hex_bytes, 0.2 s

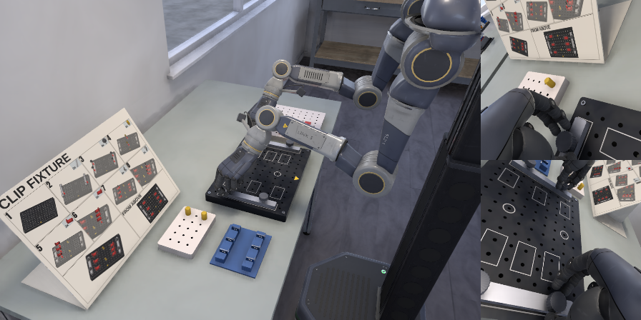R 86 674 1063, 0 100 1, -63 1 -78, 29, tips 15 25 124, 23 69 125, 6 69 125, -10 40 66, -21 39 58. L -20 674 782, 0 100 1, 85 0 53, 28, tips 15 -25 124, 24 -68 125, 6 -69 125, -10 -40 65, -21 -39 59. Base. Camera 709, 1 59 81, 100 -1 0

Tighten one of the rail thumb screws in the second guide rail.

7FB80B80480180C2EEC028068378008007CC8007FD7D37FD8008008008008008008018008057FC7F92D7C0E7FD7D27FF7F382B80080082D801800800800800800800800800800
